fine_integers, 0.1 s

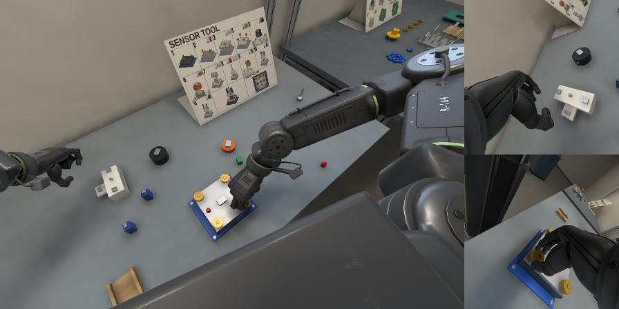R 270 -131 66, 1 -1 -100, -38 92 -1, 19, tips 13 24 104, 20 55 105, 5 56 105, -9 34 48, -18 34 44. L 491 256 132, 0 0 -100, -92 40 0, 20, tips 14 -17 90, 14 -62 92, 5 -36 62, -9 -34 55, -18 -32 50. Base. Head -23 57. Camera 117 -27 583, 50 -21 -84, -39 -92 0
26996,-13086,6560,-6089,30746,-177,1910,1303,2376,10411,2040,5517,10524,518,5575,10474,-852,3414,4841,-1793,3404,4402,49076,25648,13210,-17192,26286,-30,1963,1366,-1690,9010,1386,-6199,9159,531,-3627,6205,-850,-3401,5523,-1803,-3235,4964,0,0,0,-3987,9984

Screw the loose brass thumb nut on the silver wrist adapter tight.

27071,-13081,6623,-385,31395,-5,404,1536,4272,9727,1857,4548,10243,484,4732,10112,-879,3436,4804,-1793,3504,4302,49107,25655,13185,-17190,26275,-17,2025,1364,-1609,9065,1456,-6182,9126,532,-3628,6215,-857,-3397,5499,-1746,-3240,4903,4,-8,-4,-3983,9983
